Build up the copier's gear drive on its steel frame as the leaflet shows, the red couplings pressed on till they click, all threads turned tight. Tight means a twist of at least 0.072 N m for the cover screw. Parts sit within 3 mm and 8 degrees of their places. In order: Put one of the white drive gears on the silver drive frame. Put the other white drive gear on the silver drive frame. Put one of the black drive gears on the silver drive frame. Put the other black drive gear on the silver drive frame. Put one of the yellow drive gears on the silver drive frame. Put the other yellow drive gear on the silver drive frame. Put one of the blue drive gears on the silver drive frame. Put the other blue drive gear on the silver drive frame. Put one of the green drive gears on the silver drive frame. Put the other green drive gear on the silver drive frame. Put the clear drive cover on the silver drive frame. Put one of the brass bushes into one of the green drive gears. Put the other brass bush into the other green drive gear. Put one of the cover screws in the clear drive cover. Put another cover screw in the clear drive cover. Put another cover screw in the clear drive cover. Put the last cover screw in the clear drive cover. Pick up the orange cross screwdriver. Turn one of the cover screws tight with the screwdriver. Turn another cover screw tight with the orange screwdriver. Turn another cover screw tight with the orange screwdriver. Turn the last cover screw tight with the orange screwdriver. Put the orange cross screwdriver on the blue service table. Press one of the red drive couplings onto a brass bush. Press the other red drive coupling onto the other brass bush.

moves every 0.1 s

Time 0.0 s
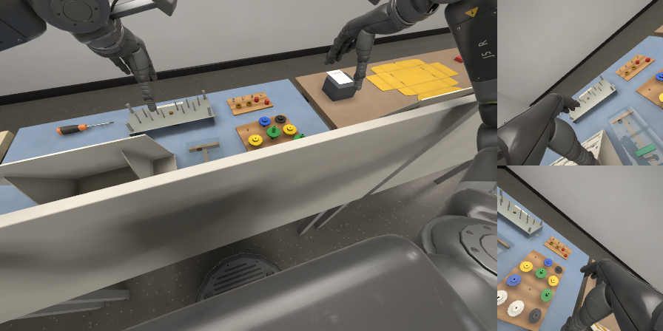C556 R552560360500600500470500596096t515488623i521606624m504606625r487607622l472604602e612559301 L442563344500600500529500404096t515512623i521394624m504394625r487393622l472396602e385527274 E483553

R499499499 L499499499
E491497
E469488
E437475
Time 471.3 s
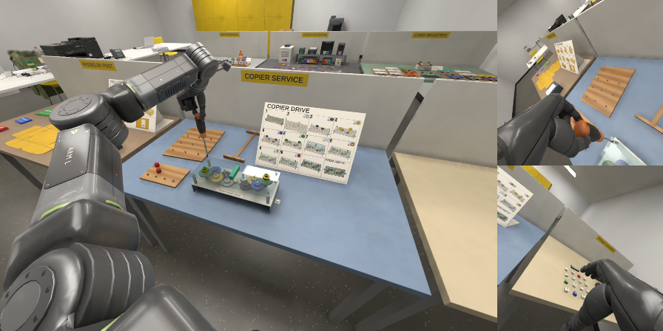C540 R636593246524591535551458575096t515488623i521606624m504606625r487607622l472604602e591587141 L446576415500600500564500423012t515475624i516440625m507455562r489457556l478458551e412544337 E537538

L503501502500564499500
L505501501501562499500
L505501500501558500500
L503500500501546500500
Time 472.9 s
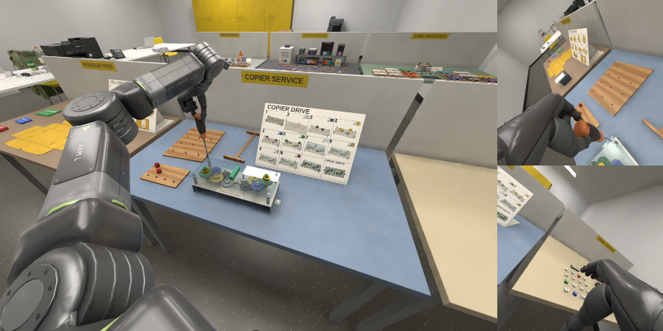C540 R636593246524591535551458575096t515488623i521606624m504606625r487607622l472604602e591587141 L446576414501600500590500457012t515475624i516440625m507455562r489457556l478458551e422542341 E537538

L500501500500505501500
L500501502500544500500
L499501502499561499500
L501501501499563499500
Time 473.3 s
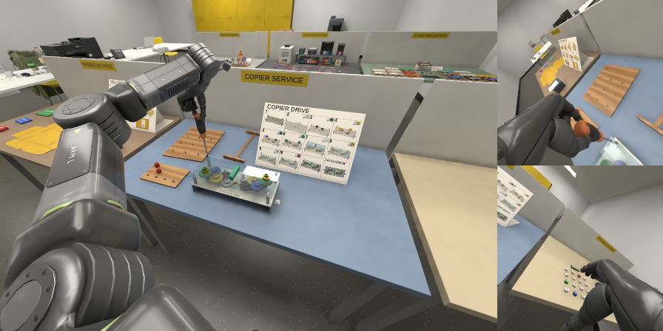C540 R636593246524591535551458575096t515488623i521606624m504606625r487607622l472604602e591587141 L446576415500600500569500428012t515475624i516440625m507455562r489457556l478458551e413544337 E537538

L503501502500565500500e459512475
L505501502501563500500
L505501501500560499500
L503501500500551499500t500489497
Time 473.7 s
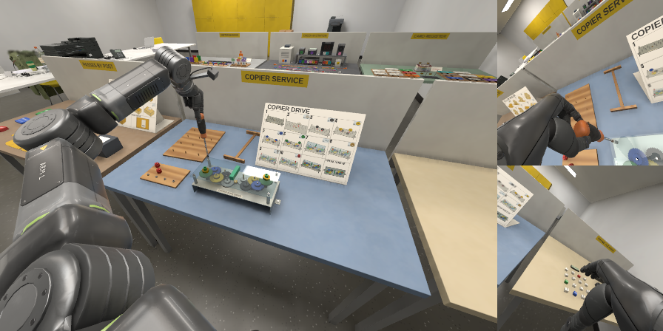C540 R636593247524591535551458575096t515488623i521606624m504606625r487607622l472604602e591587141 L448576415500600499490499401012t515475624i516440625m507455562r489457556l478458551e401549330 E537538

L502500501501532499500
L501500501501513499500
hold
hold
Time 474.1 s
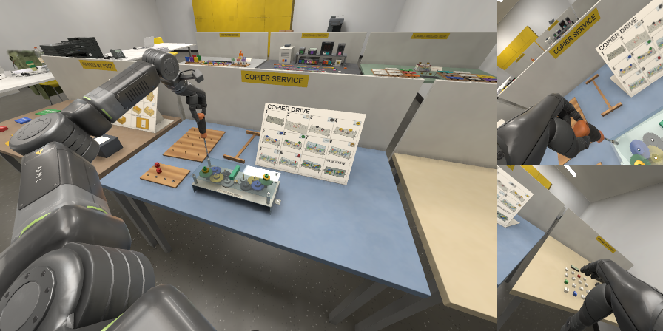C540 R636593246524591535551458575096t515488623i521606624m504606625r487607622l472604602e591587141 L448576415500600500463500407012t515475624i516440625m507455562r489457556l478458551e400550329 E537538

L500499500500498500500
L500497500500496500500
L500497500500491500500
L500497500500484500500
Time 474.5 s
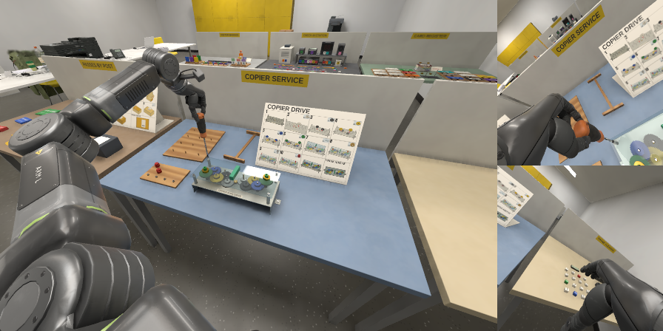C540 R636593246524591535551458575096t515488623i521606624m504606625r487607622l472604602e591587141 L448576415501600500469500405012t515475624i516440625m507455562r489457556l478458551e400550329 E537538

L500499500500474501500
L499499500500465501500
L499500500499453501500
L498500499499443500500e527487518
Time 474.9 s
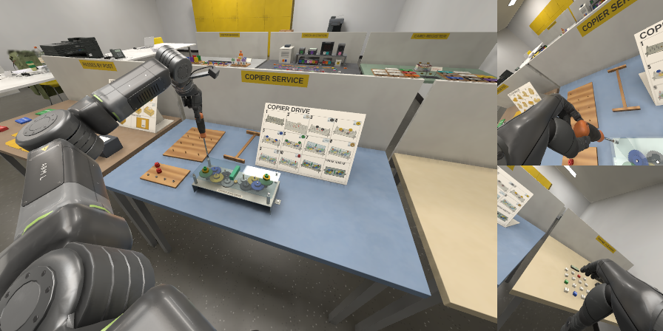C540 R636593246524591535551458575096t515488623i521606624m504606625r487607622l472604602e591587141 L447576415500600500516500401012t515475624i516440625m507455562r489457556l478458551e403548332 E537538

L498500499500438500500
L498500498500437501500e544482522
L499502497500437501500
L500501497499445501500
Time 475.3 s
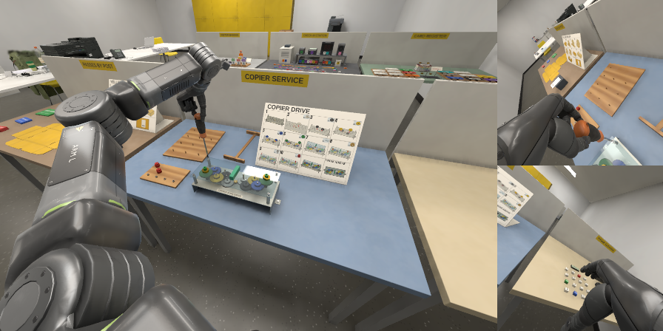C540 R636593246524591535551458575096t515488623i521606624m504606625r487607622l472604602e591587141 L446576414501600501586500449012t514475624i516440625m507455562r489457556l478458551e419542340 E537538

L501502499499486501500
L501502502499531500500
L499501502499557500500e450510479
L500501501500563499500
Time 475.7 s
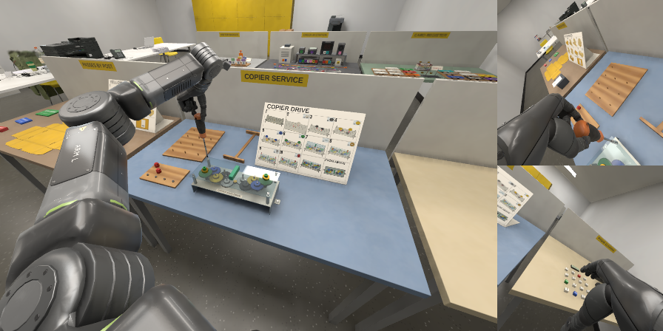C540 R636593247524591535551458575096t515488623i521606624m504606625r487607622l472604602e590587141 L446576415499600500575500434012t514475624i516440625m507455562r489457556l478458551e415544338 E537538

L502501501500564499500
L504501502500564500500
L505501501500561500500
L504501501500557499500
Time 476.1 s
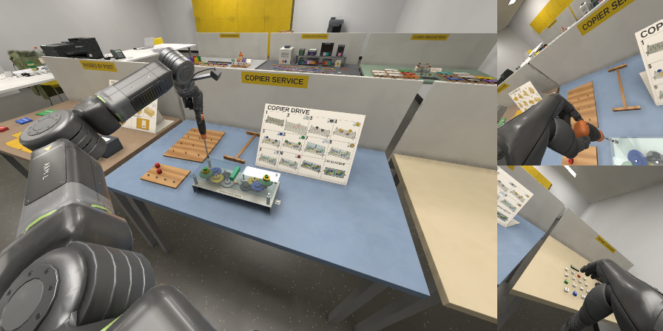C540 R636594247524591535551458575096t515488623i521606624m504606625r487607622l472604602e591587141 L448577415499600499497499400012t515475624i516440625m507455562r489457556l478458551e402549331 E537538

L502499501501539499500
L500497501501516499500
L500497500501498499500
L501497500500488500500
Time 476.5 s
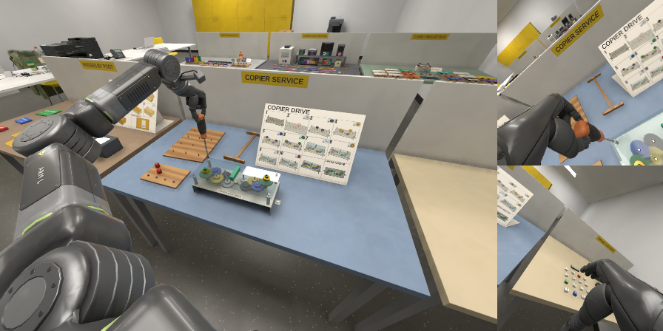C540 R636594247524591535551458575096t515488623i521606624m504606625r487607622l472604602e591587141 L448577415500600500467500405012t514475624i516440625m507455562r489457556l478458551e400551329 E537538

L500498500500478500500e503495501
L500498500500468500500
L498499499500456500500
L498501499499445500500
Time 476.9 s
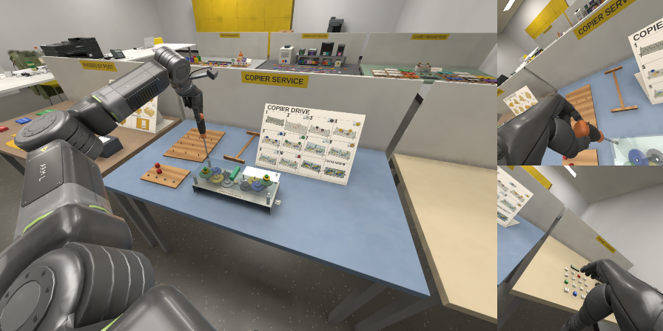C540 R636594247524591535551458575096t515488623i521606624m504606625r487607622l472604602e591587141 L447576415500600500510500400012t514475624i516440625m507455562r489457556l478458551e402549331 E537538

L498501499500438501500t502489498i501509498e534484520
L499501499500436501500
L498501498499437501500
L499502497499439501500
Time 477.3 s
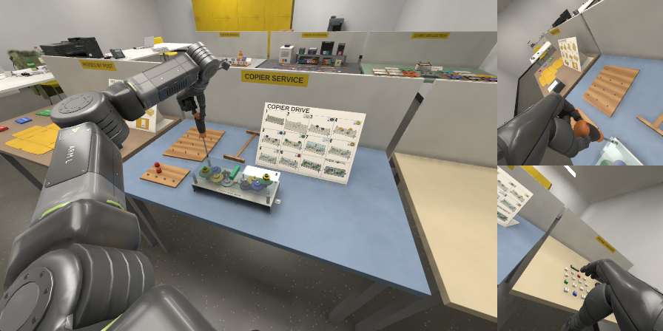C540 R636593246524591535551457575096t515488623i521606624m504606625r487607622l472604602e591587141 L446576414501600501583500444012t515474624i515439626m507455562r489457556l478458551e418542339 E537538

L500502498499472501500
L501502500499519500500e484500494
L500501502499552500500
L500502501499562499500
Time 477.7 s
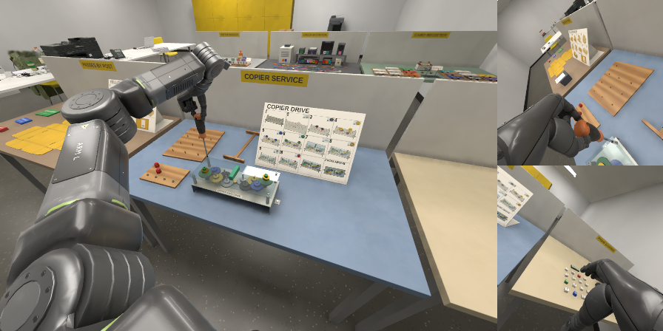C540 R636593246524591535551458575096t515488623i521606624m504606625r487607622l472604602e590587141 L446576414500600500579500439012t516474624i515439626m507455562r489457556l478458551e416542339 E537538

L502502501500564499500
L504501501500564499500
L505501501500562500500
L504501501500559500500
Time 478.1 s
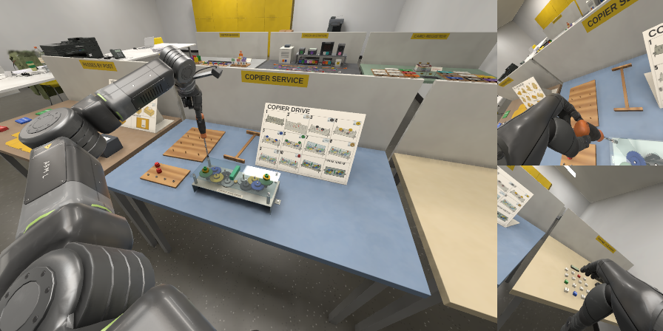C540 R636593246524591535551458575096t515488623i521606624m504606625r487607622l472604602e591587141 L448576415500600499504499400012t516474624i515439626m507455562r489457556l478458551e402549331 E537538

L502500501501545499500
L501498501501523499500
L500497501500503499500e499498498
L501497500500490500500e500496499
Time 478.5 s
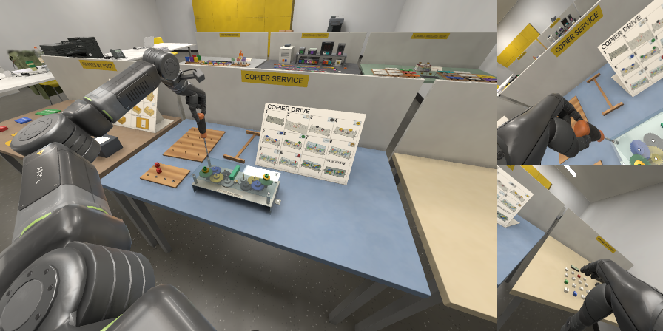C540 R636593246524591535551458575096t515488623i521606624m504606625r487607622l472604602e591587141 L448576415500600500466500406012t516474624i515439626m507455562r489457556l478458551e400550329 E537538

L501498500500481500500
L500499500500471500500
L498500500500460500500
L497501499499447501500
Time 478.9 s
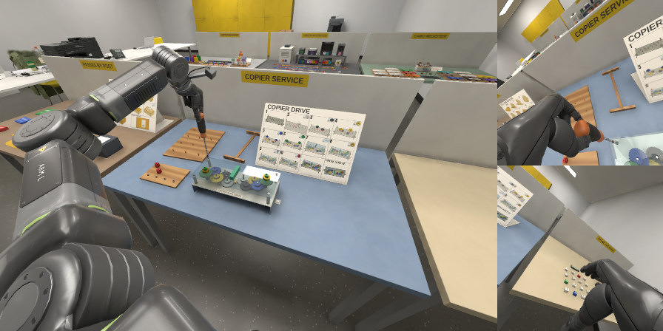C540 R636593246524591535551458575096t515488623i521606624m504606625r487607622l472604602e591587141 L447576415500600500504500400012t516474624i515439626m507455562r489457556l478458551e402548330 E537538

L498501499499440501500e531485519
L499501499500436501500
L499501498500437501500t500490498i502510496
L499502497499438501500e553489522
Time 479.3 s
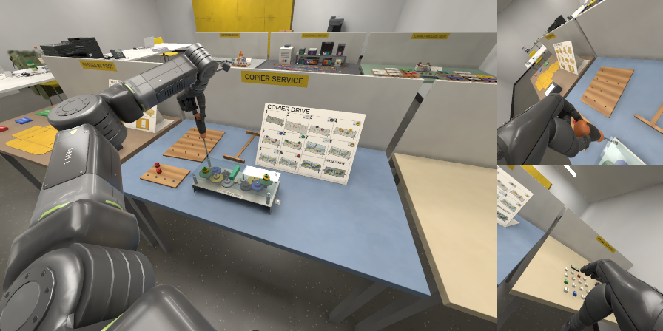C540 R636593247524591535551458575096t515488623i521606624m504606625r487607622l472604602e591587141 L446576415501600501578500438012t515474624i515439625m507455562r489457556l478458551e416543339 E537538

L499502497499459501500
L500502500499504501500
L500501502499543500500
L500501502500560499500
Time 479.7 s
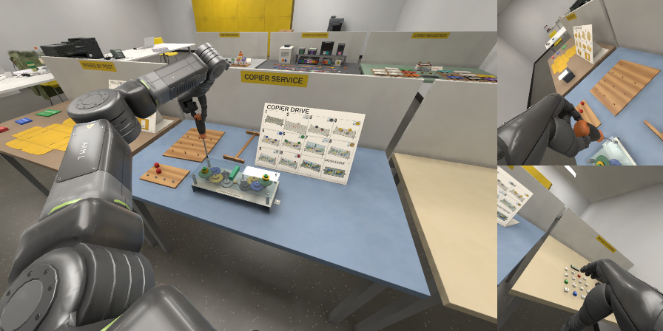C540 R636594247524591535551458575096t515488623i521606624m504606625r487607622l472604602e590587141 L446577414500600500583500444012t515474624i516439625m507455562r489457556l478458551e418543340 E537538

L501501502500564499500e452513475
L503501501500565499500
L504501501500563500500
L504501501501559500500
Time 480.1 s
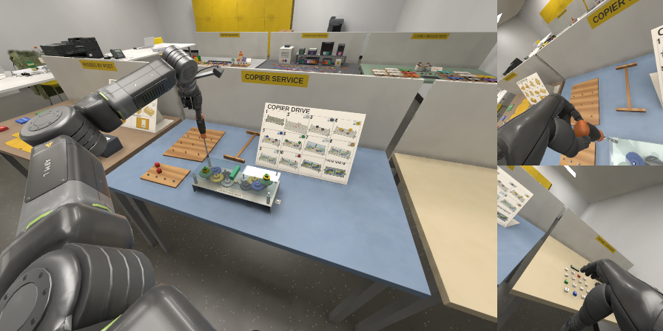C540 R636593246524591535551457575096t515488623i521606624m504606625r487607622l472604602e591587141 L448576415500600499510499400012t515474624i516439625m507455562r489457556l478458551e403548331 E537538

L504501501501551499500
L502500501501532499500
hold
hold
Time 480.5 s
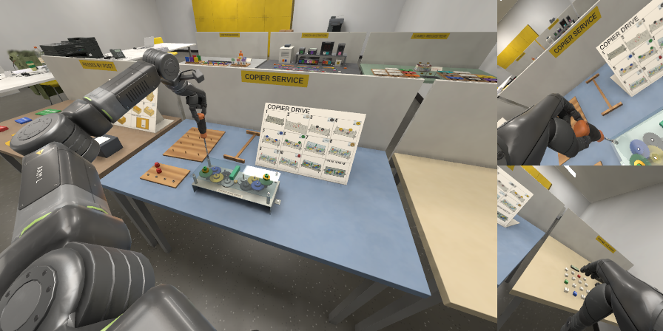C540 R636593246524591535551458575096t515488623i521606624m504606625r487607622l472604602e591587141 L448576415500600500463500407012t515474624i516439625m507455562r489457556l478458551e400550329 E537538

L501500500500501500500
hold
hold
L501499501500499500500
L501498501500497500500
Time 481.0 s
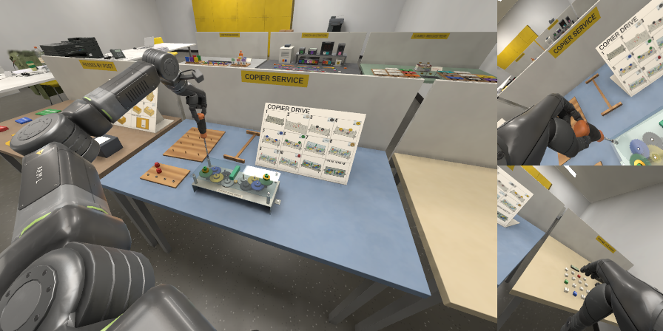C540 R636593246524591535551458575096t515488623i521606624m504606625r487607622l472604602e591587141 L448576415500600500463500407012t515474624i516439625m507455562r489457556l478458551e400550329 E537538

L500497501500493500500
L500497500500487500500
L500498500500479500500
L500499500500469500500e506494504
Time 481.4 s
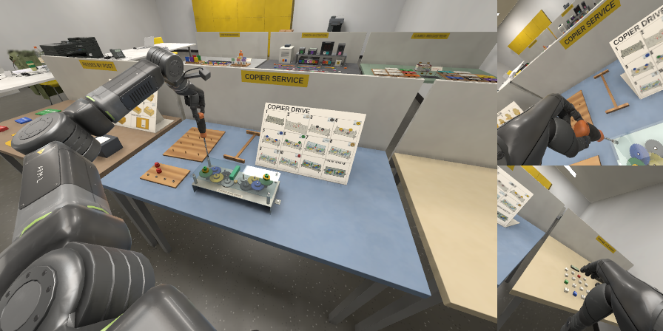C540 R636593246524591535551458575096t515488623i521606624m504606625r487607622l472604602e591587141 L448576415500600500486500401012t515474624i516439625m507455562r489457556l478458551e400550329 E537538

L499500500500457501500
L498500499500446501500
L498500499500440501500e532485519
L498500498500437500500
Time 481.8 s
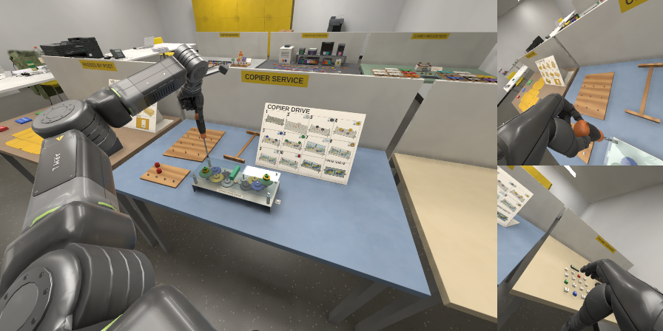C540 R636593246524591535551458575096t515488623i521606624m504606625r487607622l472604602e591587141 L447576415500600500558500418012t515474624i516439625m507455562r489457556l478458551e408545335 E537538

L498501498500437501500
L499502497499438501500
L500502498499468501500
L501502500500514501500e488501496
